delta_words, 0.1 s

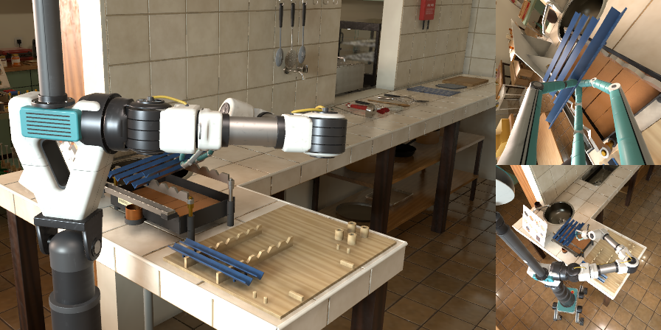R -187 535 1677, -55 65 53, 55 76 -36, 0, tips 0 -8 198, 4 3 199, -4 3 199. Base. Camera 743, 1 31 95, 100 -2 0

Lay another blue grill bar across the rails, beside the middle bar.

R left 4 down 17 away 6 cw 2 open 8t500512496i484490492m516490492 B500500500
